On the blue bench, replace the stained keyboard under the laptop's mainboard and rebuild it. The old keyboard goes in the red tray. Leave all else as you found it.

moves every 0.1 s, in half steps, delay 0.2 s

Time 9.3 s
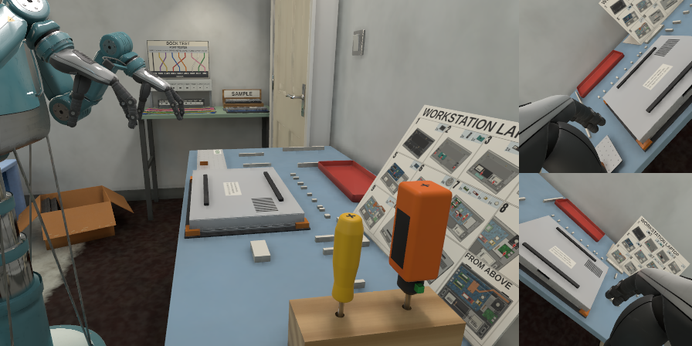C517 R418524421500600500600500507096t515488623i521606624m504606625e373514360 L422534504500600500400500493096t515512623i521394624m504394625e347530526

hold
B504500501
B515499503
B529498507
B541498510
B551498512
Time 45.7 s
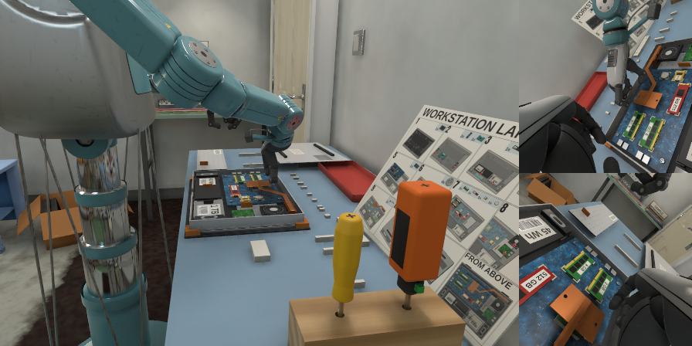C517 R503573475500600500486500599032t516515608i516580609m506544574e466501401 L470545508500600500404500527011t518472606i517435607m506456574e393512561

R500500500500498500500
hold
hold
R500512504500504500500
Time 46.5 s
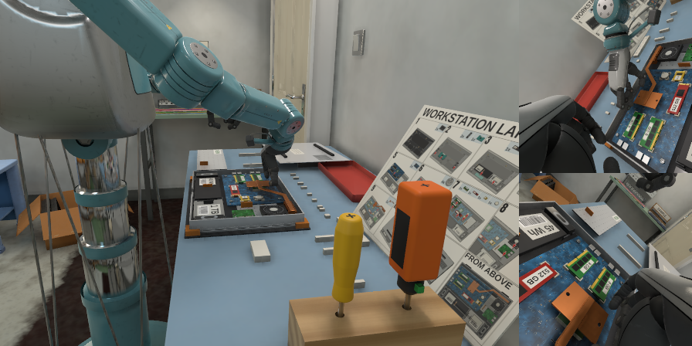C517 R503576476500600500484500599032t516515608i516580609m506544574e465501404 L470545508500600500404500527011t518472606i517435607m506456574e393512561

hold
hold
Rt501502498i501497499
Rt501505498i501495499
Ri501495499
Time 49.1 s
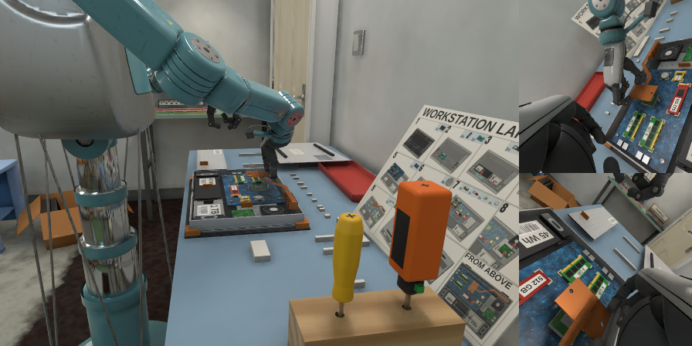C517 R503571476500600500484500599023t516520607i517573608m506544570e467499400 L470545508500600500404500527011t518472606i517435607m506456574e393512561

hold
hold
hold
R495500484
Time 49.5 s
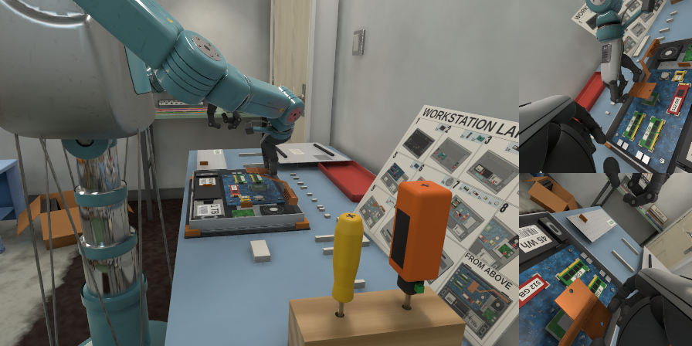C517 R503568476500600500484500599023t516520607i517573608m506544570e467499400 L470545508500600500404500527011t518472606i517435607m506456574e393512561

R491500461
R486502433
R482502415
R480502404498498502500
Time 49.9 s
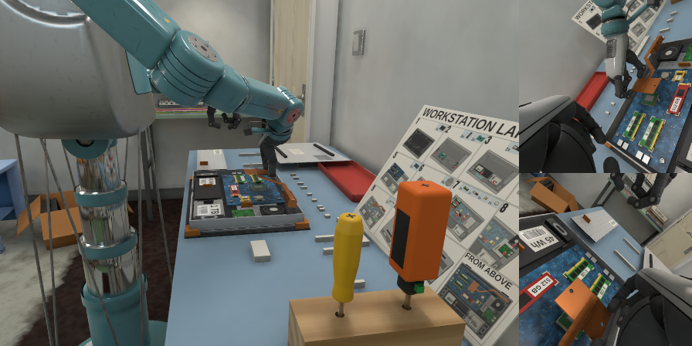C517 R501568471500600500484500599023t516520607i517573608m506544570e467499395 L470545508500600500404500527011t518472606i517435607m506456574e393512561

R478502402
R478502400
R478502400500498500500
R478500400e469478424
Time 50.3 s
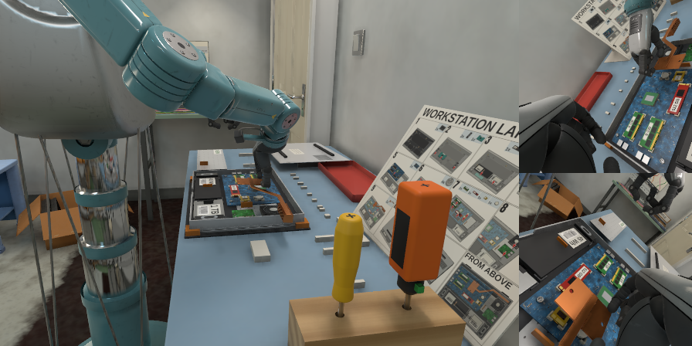C517 R497568451500600500483500599023t516520607i517573608m506544570e462499378 L470545508500600500404500527011t518472606i517435607m506456574e392512561

R478502402e469474430
R478502402e466474436
R478502402498498502500e466474442
R478502402e466472444
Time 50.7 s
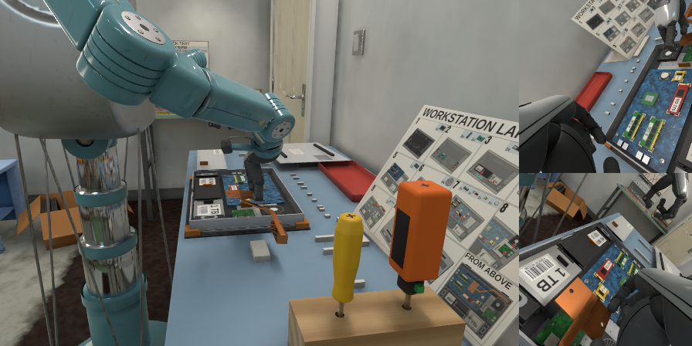C517 R493569432500600500482500598023t516520607i517573608m506544570e455495362 L470545508500600500404500527011t518472606i517435607m506456574e392512561

R478504402e465470450
R482510409
R483520419500498500500
R487540447
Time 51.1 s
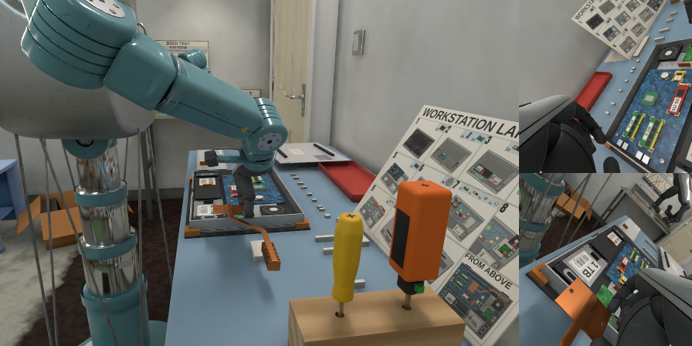C517 R488569412500600500481500598023t516520607i517573608m506544570e447489350 L470545508500600500404500527011t518472606i517435607m506456574e392512561

R496554472498500500500
R499552492
R500540498
R500532500t501503498
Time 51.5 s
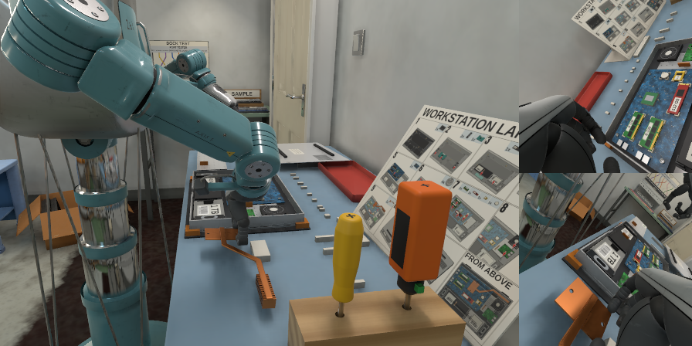C517 R486578399500600500481500598023t516520607i517573608m506544570e443489348 L470545508500600500404500527011t518472606i517435607m506456574e392512561

R498526500
R498516500
hold
hold
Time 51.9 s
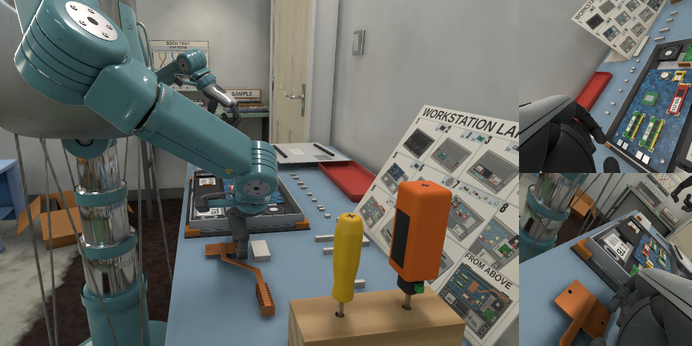C517 R486584399500600499481501598023t516521606i516574608m506544570e443493351 L470545508500600500404500527011t518472606i517435607m506456574e392512561

hold
Rt500501500i500498499
Rt500500499i500499500
Rt500499500i500501500
Rt500498500i500502500
Rt499497501i499503500
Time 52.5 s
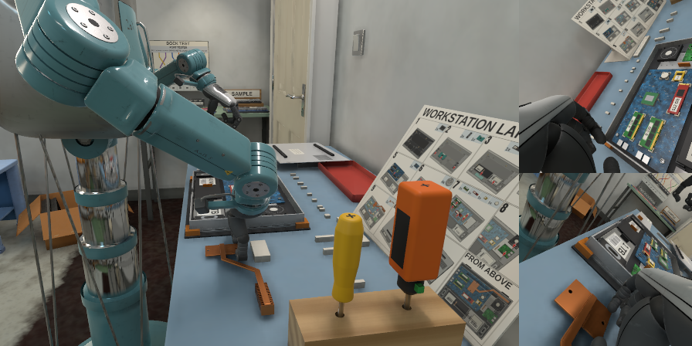C517 R486585399500600499481501598023t516521605i516574608m506544570e443494352 L470545508500600500404500527011t518472606i517435607m506456574e392512561

Rt499497501i499504500
Rt499495502i499504501m500500502
Rm500500503
R502496502i500503501m500500504
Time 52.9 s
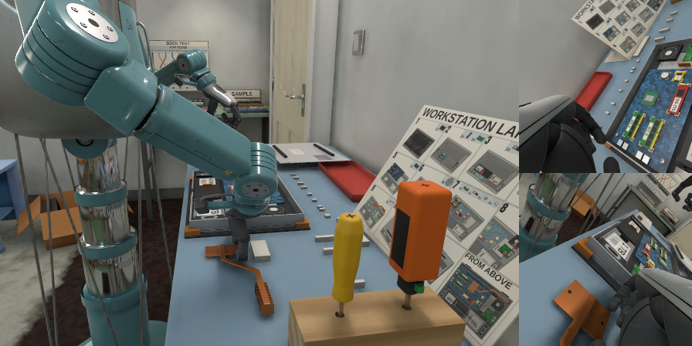C517 R486585399500600499481501598027t516518606i516577608m506544570e443494352 L470545508500600500404500527011t518472606i517435607m506456574e392512561

R500488504t500499501
R500474502i500501500
R500458500i500499500
R500452500
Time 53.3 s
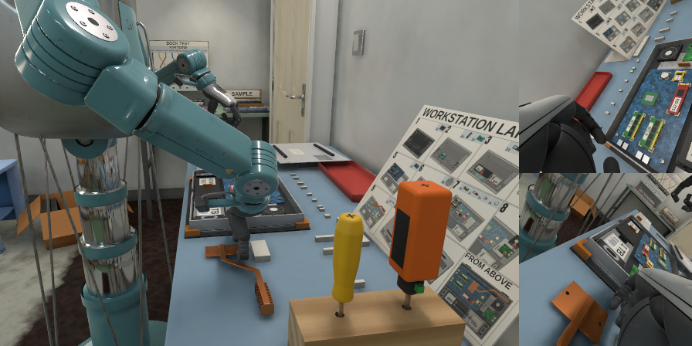C517 R486584400500600499481501598032t515515608i516580609m506544573e443493351 L470545508500600500404500527011t518472606i517435607m506456574e392512561

R500456502
R502470500
R502482500
R500492500
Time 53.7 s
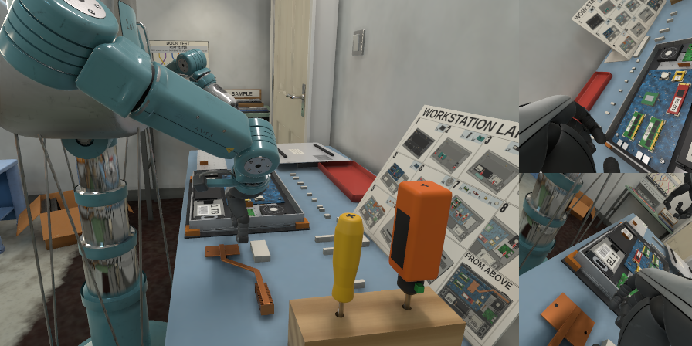C517 R485575400500600499481501598032t515514608i516579609m506544574e443488347 L470545508500600500404500527011t518472606i517435607m506456574e392512561

hold
R500500500
hold
hold
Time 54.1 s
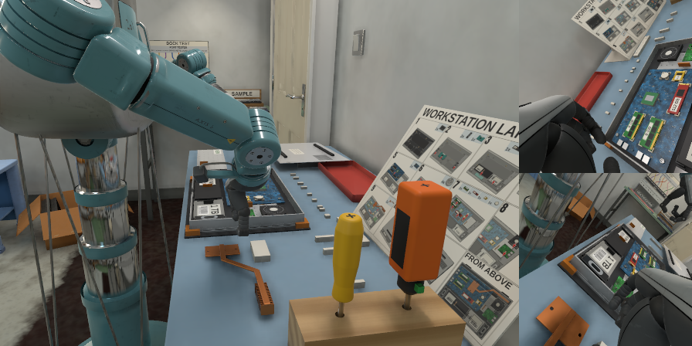C517 R486572400500600499481501598032t515514608i516579609m506544574e442487346 L470545508500600500404500527011t518472606i517435607m506456574e392512561

Rt500500501i500501501m500500501
Rt501496508i500507509m499501512
Rt502487514i502516515m498509532
Rt501479513i503520512m498538546
Rt498479507i505515506m498559538
Rt501486501i504507501m500545519
Rt499494499i503504499m500526502
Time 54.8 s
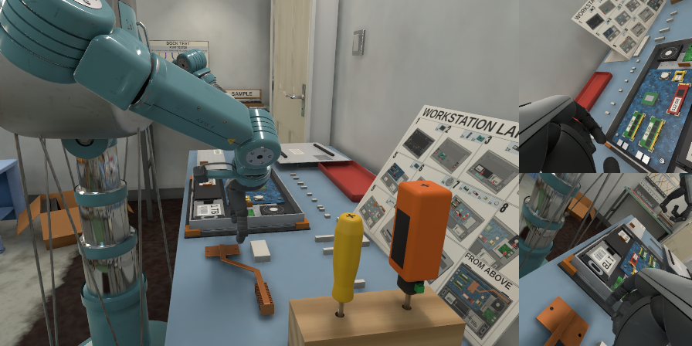C517 R486572400500600499481501598058t517502622i517596624m505553607e442487346 L470545508500600500404500527011t518472606i517435607m506456574e392512561

Rm500512499
hold
Rt499499500
hold
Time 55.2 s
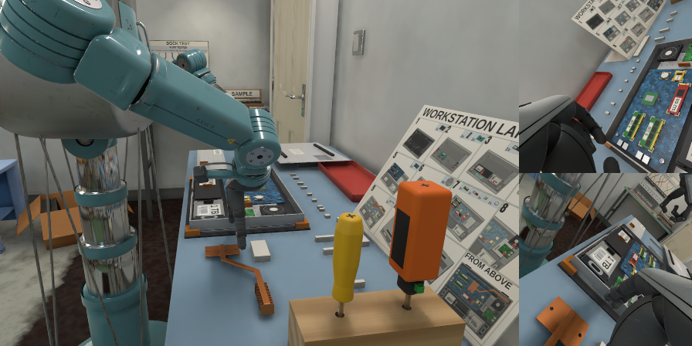C517 R486572400500600499481501598096t516489623i521601626m504602625e442487346 L470545508500600500404500527011t518472606i517435607m506456574e392512561

hold
hold
hold
hold
hold
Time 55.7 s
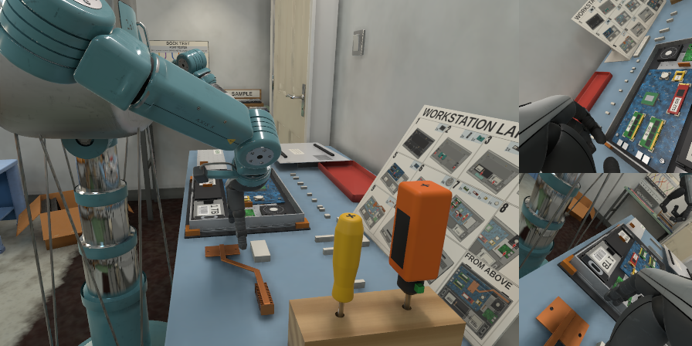C517 R486572400500600499481501598096t515488623i521601626m504606625e442487346 L470545508500600500404500527011t518472606i517435607m506456574e392512561

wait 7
R502480504500502500500t500508502i500500499m500497500
R503462508500506500500t500513502i500494500m500491500
R509468513500518500500t500516501i500492499m500488500e499478484
R511486521502530500500t500511500i500493499m500488500e499486490
R512496525502536500500t500502499i500494499m500495500
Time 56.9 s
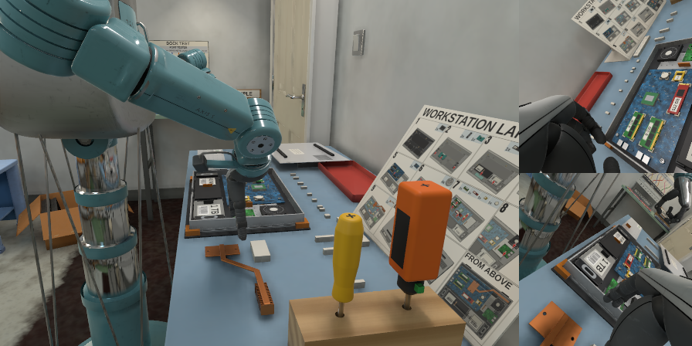C517 R486568401500600499483501599092t515494624i521599626m504603625e442485344 L470545508500600500404500527011t518472606i517435607m506456574e392512561

R514500527500538500500t500502500m500495500
R516500527500538500500t500504500i500498500m500499500
R516500527500538500500t500510500i500496500m500497500
R514500527500538498500t500501500i500499500m500499500
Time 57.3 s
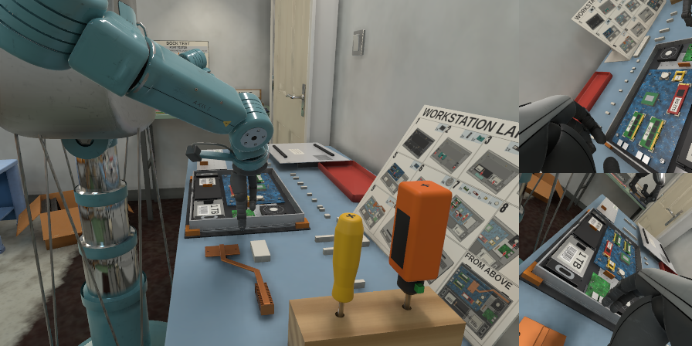C517 R489567405499600499507501600072t515503624i521590625m504592625e442483343 L470545508500600500404500527011t518472606i517435607m506456574e393512561

R514500527500536498500m500498500
R514500527500536500500t500495500
R514500527500538500500
R514500527500538500500m500499500
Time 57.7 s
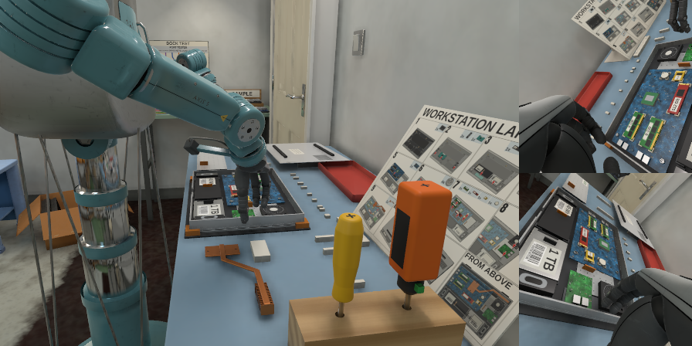C517 R492567412500600499536501593067t515507624i521588625m504590625e442485344 L470545508500600500404500527011t518472606i517435607m506456574e393512561

R514500529502538500500
R516500527500538498500
R516500527500538498500
R516500527500538500500
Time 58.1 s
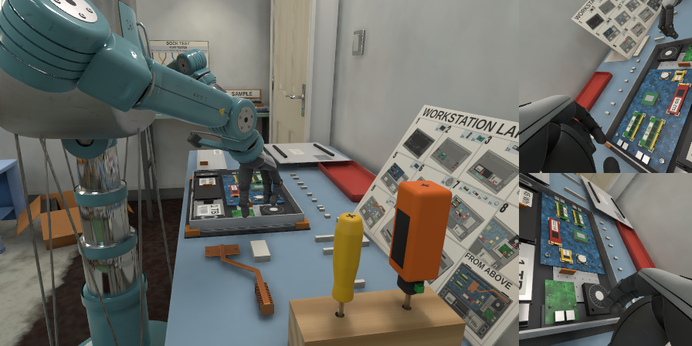C517 R495567418499600500560501580068t515505624i521588625m504589625e440490346 L470545508500600500404500527011t518472606i517435607m506456574e392512561

R516500527500538500500
R516500527500538498500
R514500527500538498500
R514500527500538500500
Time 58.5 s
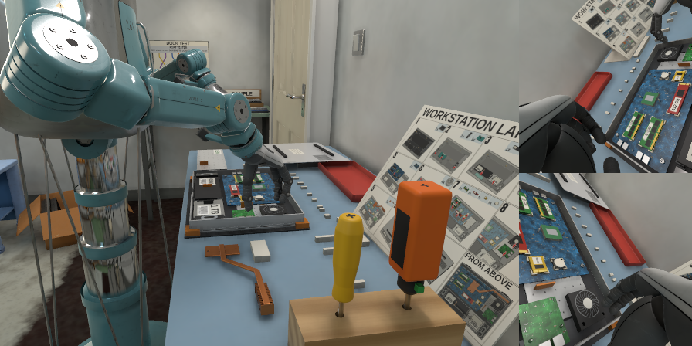C517 R499567423499600500580501560068t515505624i521588625m504589625e437498352 L470545508500600500404500527011t518472606i517435607m506456574e393512561

R516500527498538500500
R516500527498538500500
R514502525500536498500
R513506521500528498500
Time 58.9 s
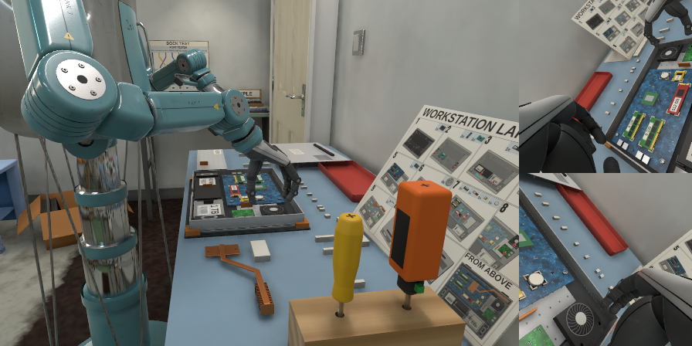C517 R502567429499600500593501536068t515505624i521588625m504589625e434508362 L470545508500600500404500527011t518472606i517435607m506456574e393512561

R509512517498520500500
R505508510498512500500
R502504504500506500500
R500502502
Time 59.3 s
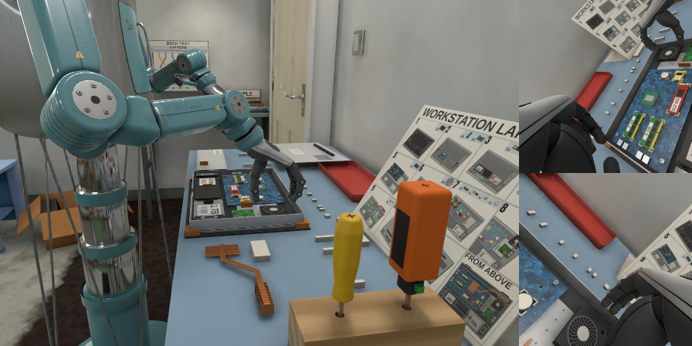C517 R505568433499600499598501518068t515505624i521588625m504589625e433514372 L470545508500600500404500527011t518472606i517435607m506456574e393512561

hold
hold
hold
R500518500500502498500
R500534500
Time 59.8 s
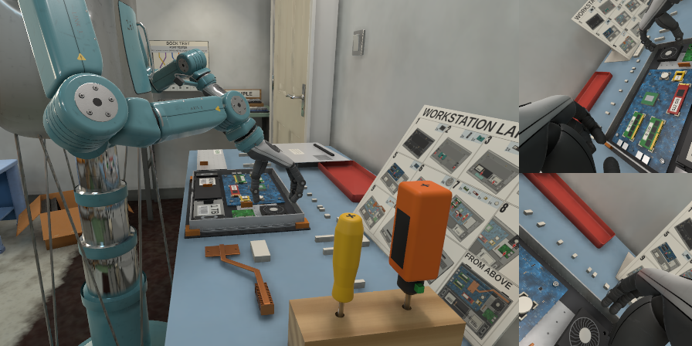C517 R505569433499600500599501516068t515505624i521588625m504589625e433514374 L470545508500600500404500527011t518472606i517435607m506456574e392512561

R498538500
R500528500e502500500
R500516500e504498498
Re500498498
